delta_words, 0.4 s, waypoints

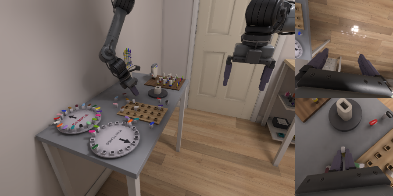R -78 431 880, 39 88 27, 56 0 -83, 13. L 308 212 488, 0 100 0, 92 0 -40, 94. Base. Camera 477, -1 47 88, 100 2 0

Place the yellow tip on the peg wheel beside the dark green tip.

R left 15 up 43 near 47 tipnear 3 tipleft 5 close 13 L right 1 B500500500
